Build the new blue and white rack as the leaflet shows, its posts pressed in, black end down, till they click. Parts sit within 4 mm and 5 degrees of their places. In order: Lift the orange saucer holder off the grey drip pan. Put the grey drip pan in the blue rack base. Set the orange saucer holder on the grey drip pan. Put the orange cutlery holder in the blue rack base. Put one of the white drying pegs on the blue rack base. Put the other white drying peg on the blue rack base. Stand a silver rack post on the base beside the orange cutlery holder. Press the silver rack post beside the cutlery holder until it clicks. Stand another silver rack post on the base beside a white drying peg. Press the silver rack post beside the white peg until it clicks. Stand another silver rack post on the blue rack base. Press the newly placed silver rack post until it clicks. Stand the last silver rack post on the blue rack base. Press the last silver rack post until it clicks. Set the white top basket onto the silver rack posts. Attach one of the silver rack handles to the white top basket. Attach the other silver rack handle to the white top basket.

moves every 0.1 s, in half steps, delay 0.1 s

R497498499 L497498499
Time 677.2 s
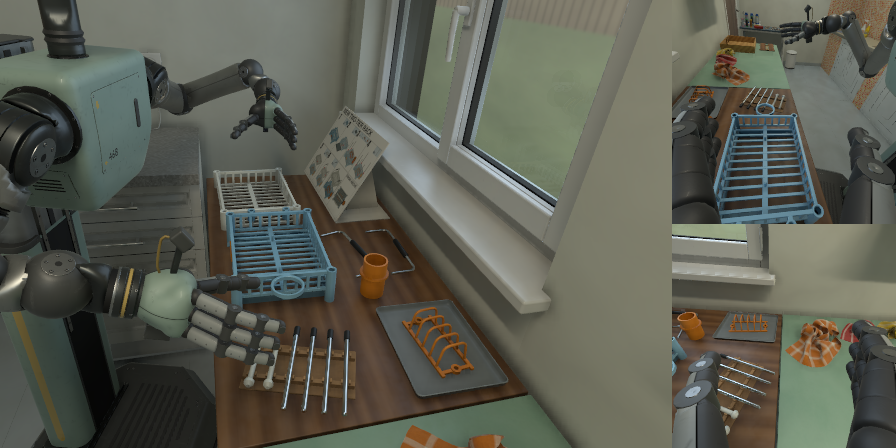C528 R482597366592530524529487405126t500425645i523574647m500574647r477574647e362624353 L463591526510526404401497489126t500576645i523426647m500426647r477426647e382594610

R497496499 L497496499
R498486501e500488500 L497486499e500488500
R498474501e501476502 L498474501e500474500
R497464499e499464503 L498464501e500462500
R497456499e499458498 L497456499e500458500
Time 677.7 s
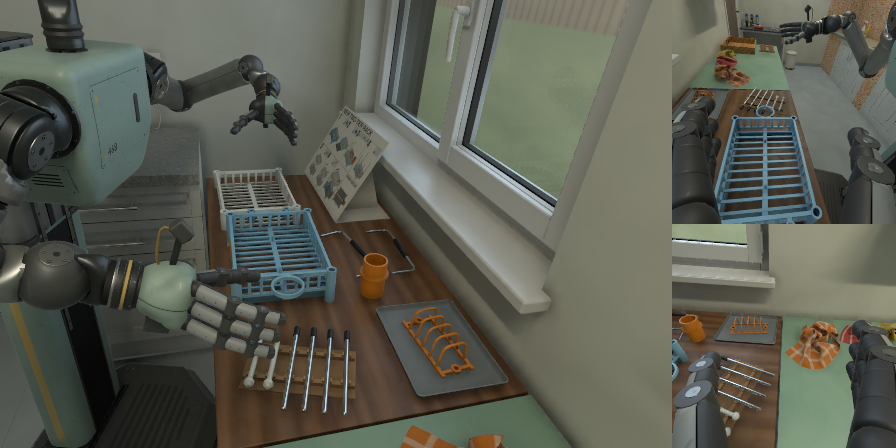C528 R482593366592530524529487405126t500425645i523574647m500574647r477574647e362621353 L463587526510526404401496489126t500576645i523426647m500426647r477426647e382591610

R497446499e503450492 L497446499e503454501
R497448499e503452494 L497448499e503456501
R498452501e502456499 L497454499e500456500
R498454501e502456499 L497454499e500456500
R497454499e500456500 L498454501e500456500
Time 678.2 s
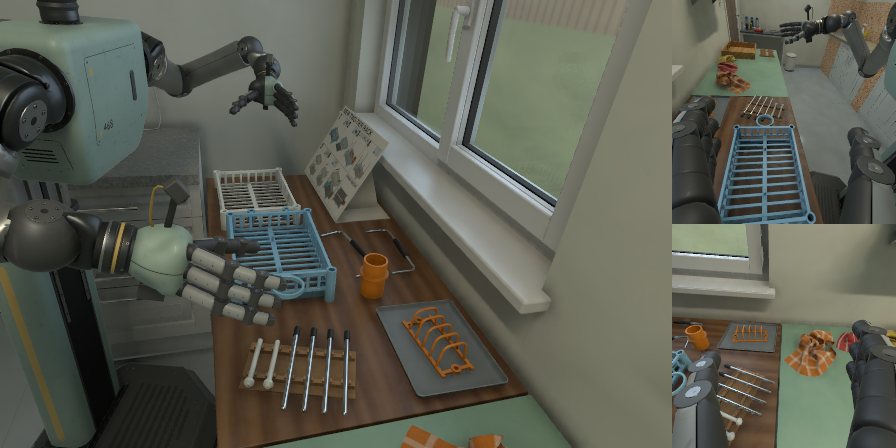C528 R482580366592530524529487405126t500425645i523574647m500574647r477574647e362609352 L463574526510527404401496489126t500576645i523426647m500426647r477426647e382579610

R497456499e500456500 L498454501e500456500
R497458499e500458500 L497456499e500458500
R498456501e500458500 L497456499e500458500
R498458501e501458502 L497458499e500458500
R497456499e500458500 L498456501e500456500
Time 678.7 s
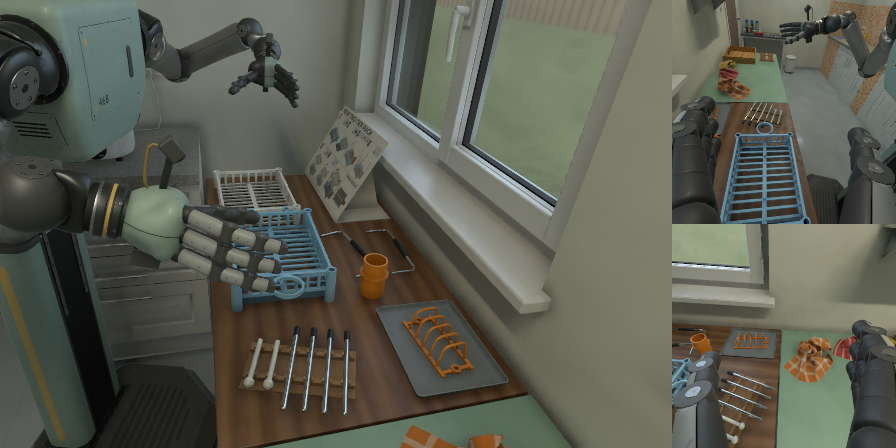C528 R482568366592530524529487405126t500425645i523574647m500574647r477574647e363597352 L463562526510527404401496489126t500576645i523426647m500426647r477426647e382568610

R497458499e498460501 L497458499e500456500
R497458499e500458500 L497458499e500458500
R497458499e500458500 L497458499e500458500
R497456499e500458500 L498458501e500458500
R498462501e498462505 L498462501e498458501
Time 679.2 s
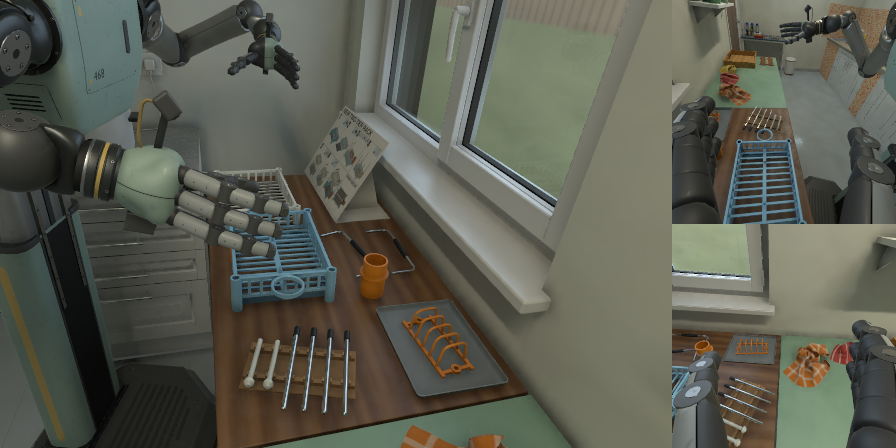C528 R482557366592530524529487405126t500425645i523574647m500574647r477574647e362585352 L463551526510526404401496489126t500576645i523426647m500426647r477426647e382556610

R498472501e496468509 L497470499e497460499
R497486499e495482507 L497486499e497476499
R497494499
hold
hold
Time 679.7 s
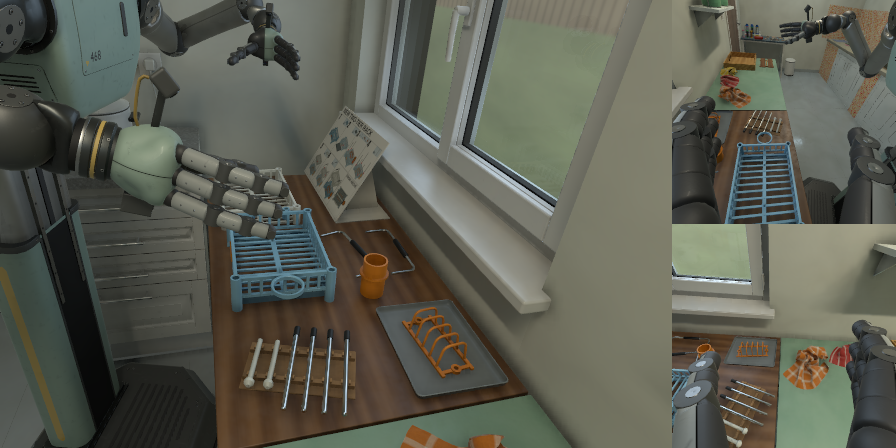C528 R482552366592530524529487405126t500425645i523574647m500574647r477574647e362579353 L463546526510526404401496489126t500576645i523426647m500426647r477426647e382548610

L497496499
hold
R496510505492494497500t500503500i500497500m500497500r500497500 L503500494497500499500
R498532514474484493500t500507500i500493500m500493500r500493500 L517508480493498499500
R501544520459474490500t500510500i500490500m500490500r500490500 L532516466486496498500
R503544519448466486500t500511500i500489500m500489500r500489500 L542522456478496498500
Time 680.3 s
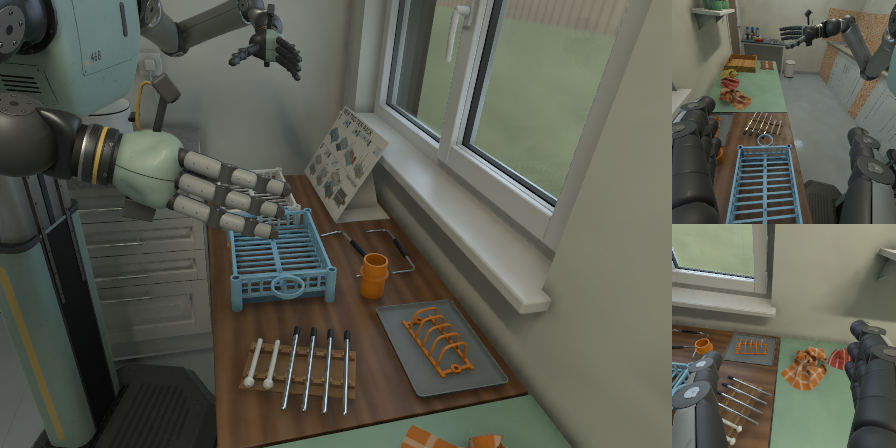C528 R482555367591531527534478409125t500428645i523570647m500570647r477570647e361580355 L464547524510524404401496488126t500576645i523426647m500426647r477426647e383549610

R501540515442462487500t500509499i500490499m500490499r500490499 L550522449480494497500
R501532511439462487500t500507500i500489500m500489500r500489500 L556520446491494496500
R499524507441462486500t500506500i500489500m500489500r500489500 L552518453500494496500
R498520505442460487500t500506500i500489500m500489500r500489500 L541514463503494496500
R497516508443460489500t500507500i500489500m500489500r500489500 L526508475
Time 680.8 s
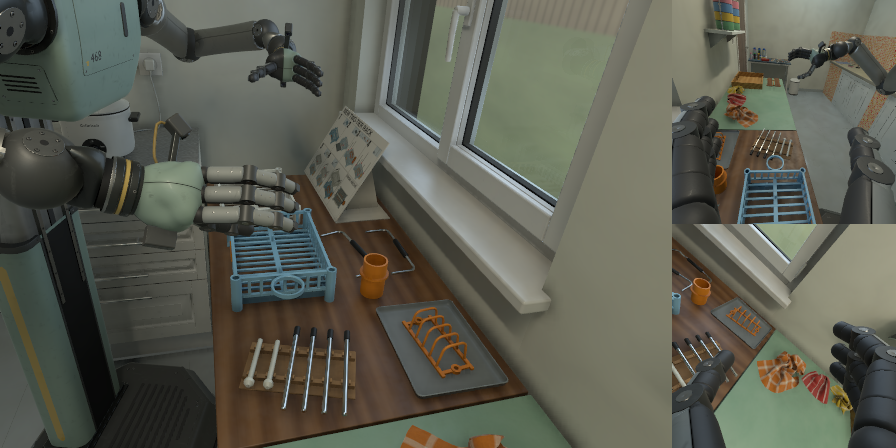C528 R483565371584538539554434448096t500440646i523554647m500554647r477554647e361576351 L478553511515513402401497485126t500576645i523426647m500426647r477426647e394552609

R497514508442460487500t500508500i500489500m500489500r500489500 L510502488502498499500
R497514508443462487500t500509499i500488500m500488500r500488500
R498514510444460488500t500509499i500488500m500488500r500488500
R499518512444460488500t500510500i500488500m500488500r500488500
R499520512443458487500t500510500i500488500m500488500r500488500
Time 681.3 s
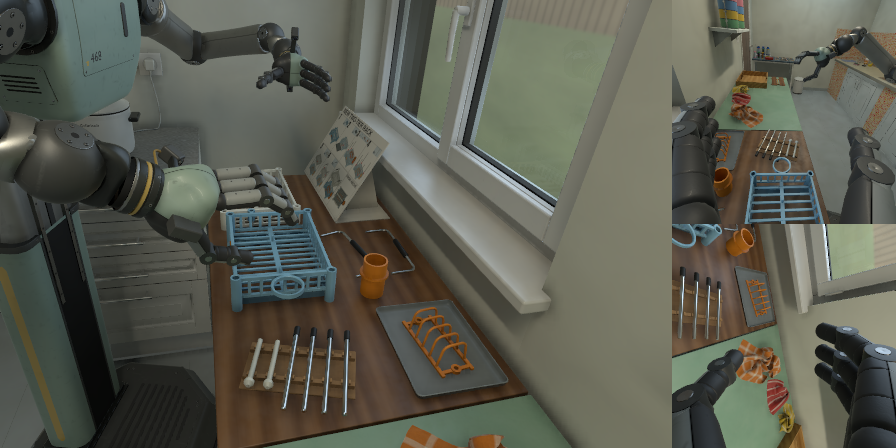C528 R483570374573552544554416510070t500450645i523538647m500538647r477538647e365565340 L482554508516514402401498483126t500576645i523426647m500426647r477426647e398553608

R500524513445458486500t500510500i500488500m500488500r500488500
R501530520443458487500t500510500i500488500m500488500r500488500
R499538523448462486500t500511500i500488500m500488500r500488500
R499542525455466487500t500512500i500494500m500494500r500494500
R498532519469476492500t500512500i500495500m500495500r500495500
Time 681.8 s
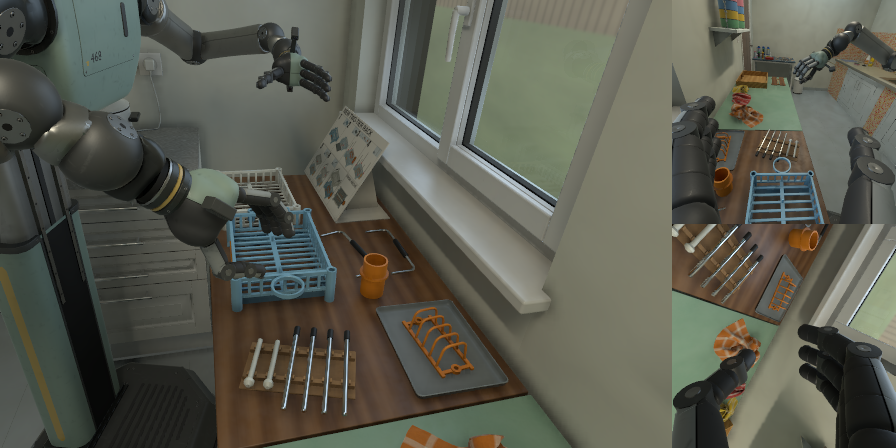C528 R484579378563567539529433568040t500463645i523521647m500521647r477521647e371553333 L482554508516514402401498483126t500576645i523426647m500426647r477426647e398553608

R498514510t500512500
Rt500513500
Rt500505499i500496499m500496499r500496499
Rt500516494i500491497m500491497r500491497
Rt500502500i500500499m500500499r500500499
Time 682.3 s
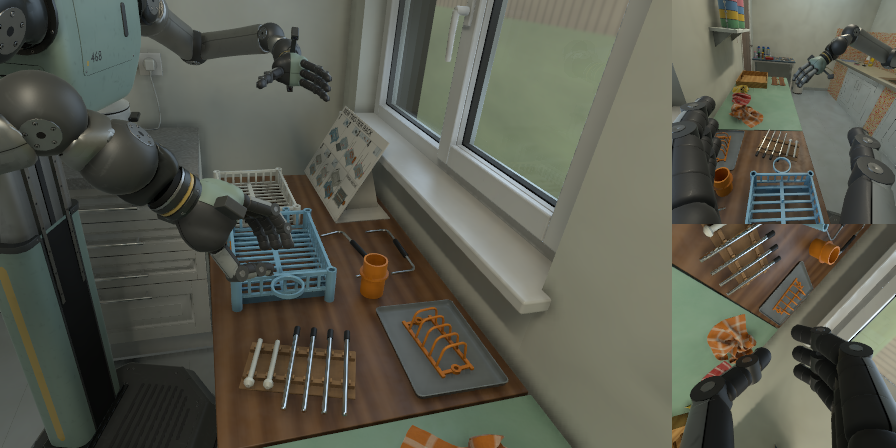C528 R484583381562570536519442579019t500479645i523516647m500516647r477516647e372551332 L482554508516514402401498483126t500576645i523426647m500426647r477426647e398553608

Rt500502500i500501500m500501500r500501500
R496498500499500498500t500498502i500504501m500504501r500504501 L496498502
L495498503
hold
hold
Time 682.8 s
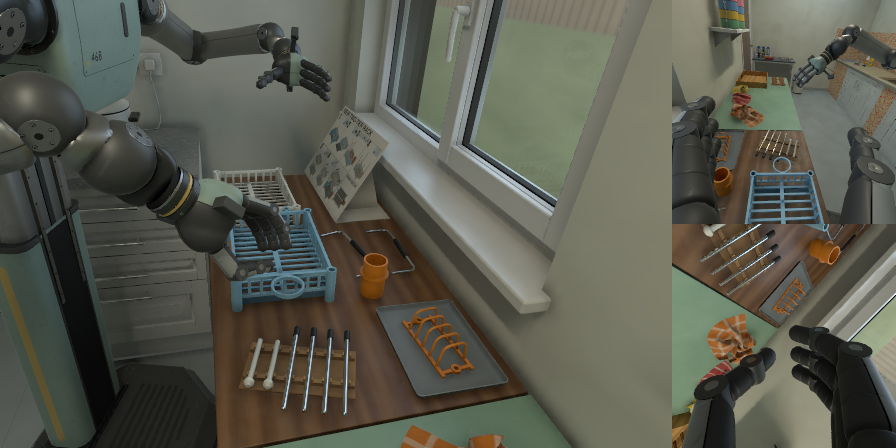C528 R484583381562569536518442579014t500482644i523514646m500514646r477514646e372552332 L482554508516514402401498483126t500576645i523426647m500426647r477426647e397553608

hold
hold
B506495498
B516487494
B526479490
B535471487
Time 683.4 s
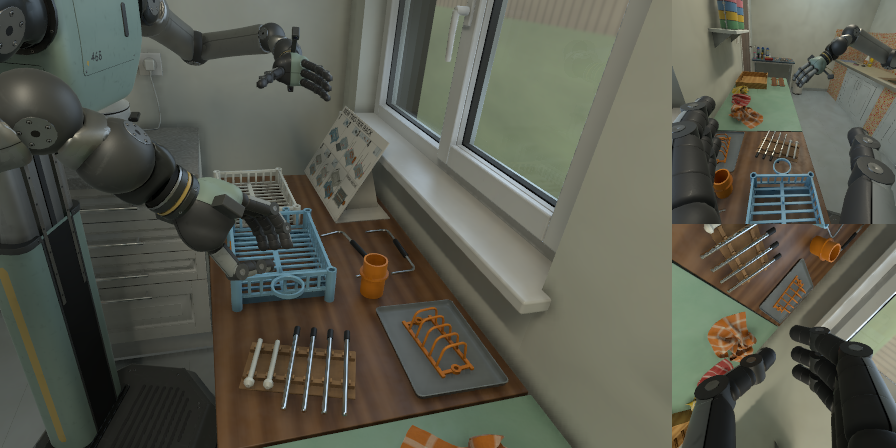C528 R485582379563569535519442580014t500482645i523515646m500515646r477515646e373552330 L483554506516513402401499484126t500576645i523426647m500426647r477426647e401553605

B543465484
B547461483
B547460482
B544463483
B541466484
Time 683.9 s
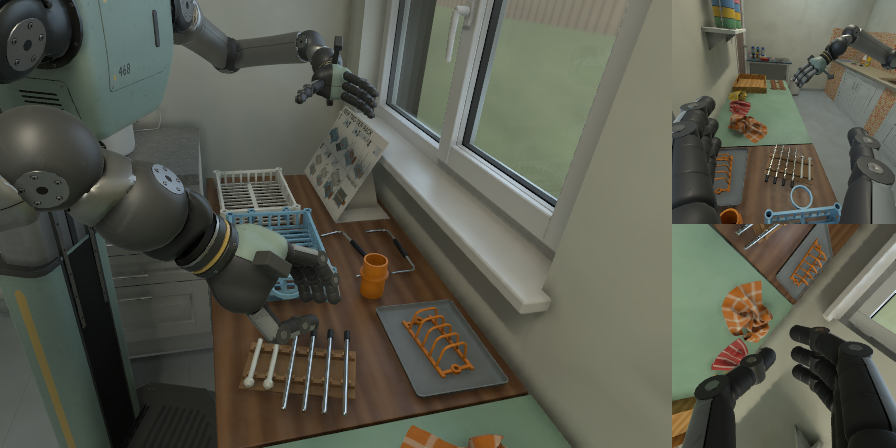C528 R503584350564570532524442578014t500482645i523515646m500515646r477515646e387552310 L509554478510514401401498490126t500576645i523426647m500426647r477426647e430553583

L491496505 B534472487
B525479491
B515488494
hold
hold
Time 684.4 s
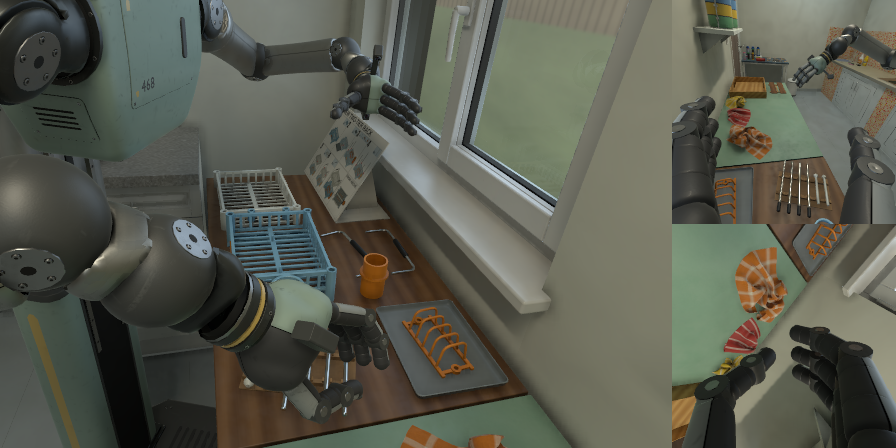C528 R513584329566569529527442577014t500482645i523515646m500515646r477515646e395552295 L524554456506514401400498494126t500576645i523426647m500426647r477426647e450553566

hold
hold
hold
hold
hold
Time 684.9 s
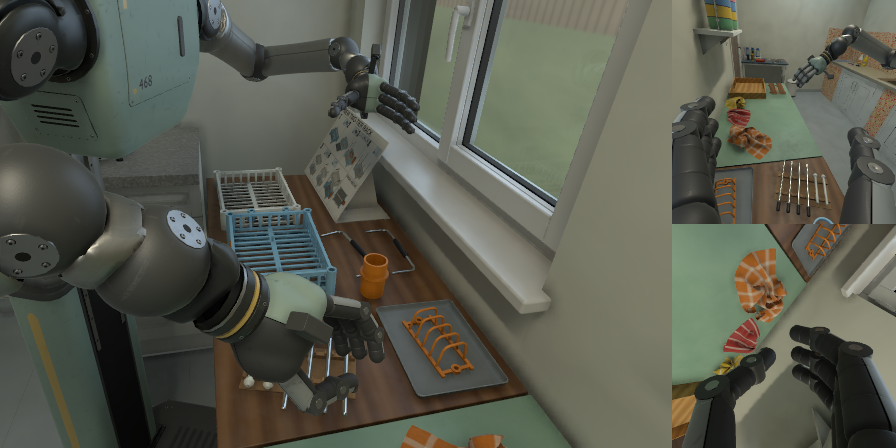C528 R512583331566569529527442577014t500482645i523515646m500515646r477515646e395552295 L523554458506514401400498494126t500576645i523426647m500426647r477426647e451553566

hold
hold
hold
L511526490506504495500
L526554477513508491500
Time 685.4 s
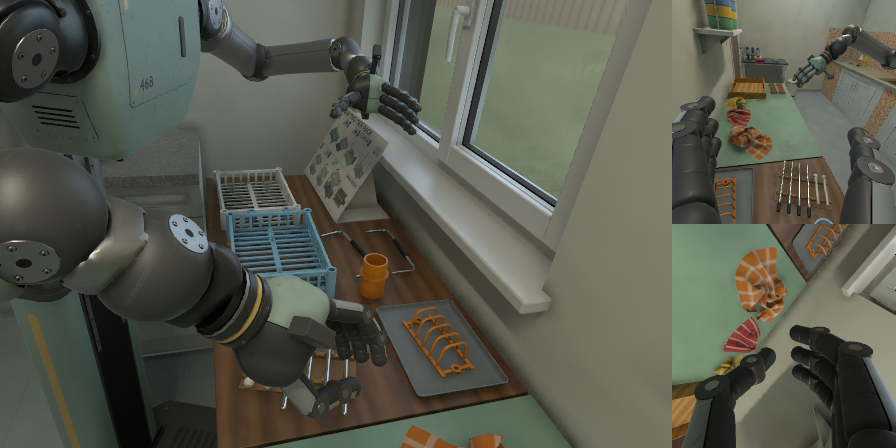C528 R512583331566569529527442577014t500482645i523515646m500515646r477515646e395552295 L523554457506514401400498494126t500576645i523426647m500426647r477426647e451553566

L538572469518514486500
L542580464522516482500
L543582462528518476500
L538580460531522473500
L534572462531522473500
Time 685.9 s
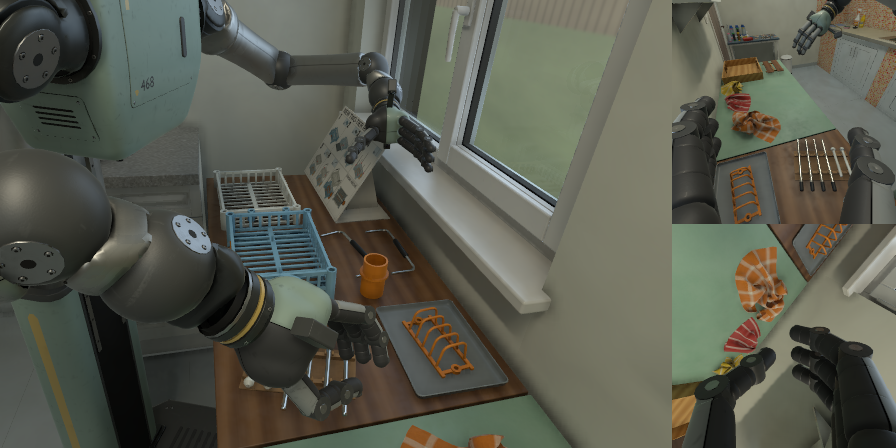C528 R512583330566570529527442577014t500482645i523515646m500515646r477515646e395552295 L533573449496531405401513508126t500576645i523426647m500426647r477426647e470556557

L533564463531520473500
L530556466533520472500
L526552468534518474500
L525548469534518474500
L521544471533518476500e552474453
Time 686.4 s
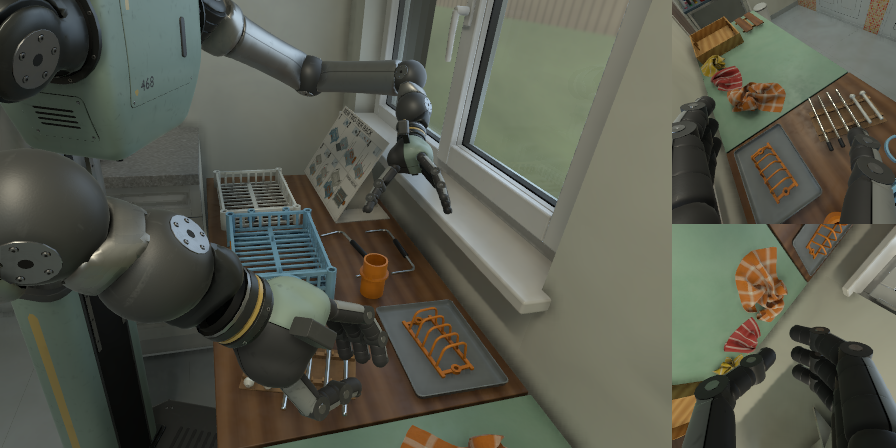C528 R512583330566569529527442577014t500482645i523515646m500515646r477515646e395552295 L542591440490558419411531533126t500576645i523426647m500426647r477426647e490554542

L518540475533516476500e551466455
L518540477533516476500e549464455
L516540478533516476500e547464451
L517540480534514478500e540472447
L517540480534514478500e538480439
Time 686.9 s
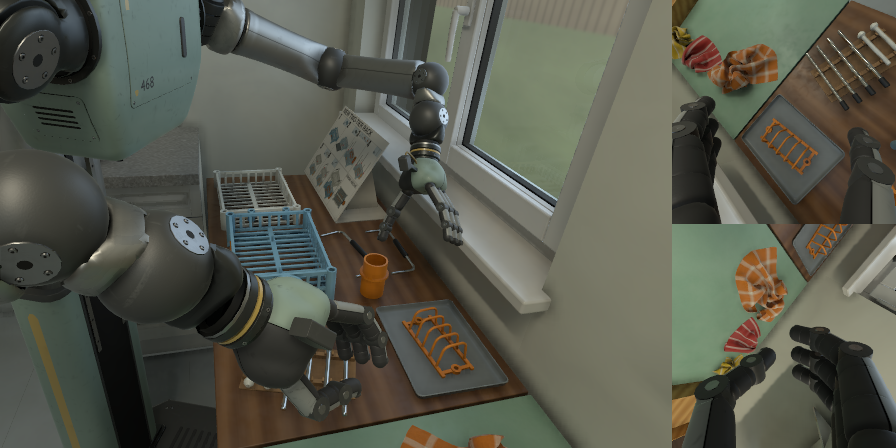C528 R512583330566569529527442577014t500482645i523515646m500515646r477515646e395552295 L548604433494581441426536557126t500576645i523426647m500426647r477426647e503546529

L515540481534514478500
L513540482535514480500
L511542483535514480500e533472429
L513542486533514481500e528472429
L516544487533514481500e523482423
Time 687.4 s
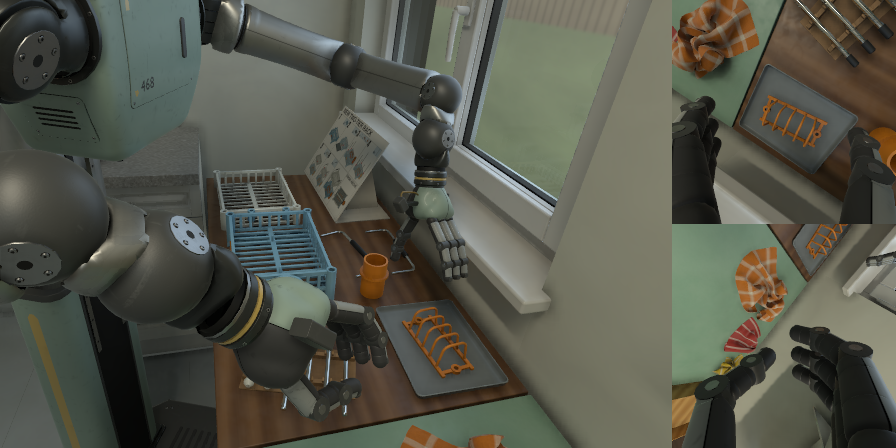C528 R512583330566569529527442577014t500482645i523515646m500515646r477515646e395552295 L553616428505595470442527577126t500576645i523426647m500426647r477426647e512541512

L515552490533516481500e518496417
L514554493533516481500e510506416
L516560496535514480500
L517566498533514481500
L517568502526514484500
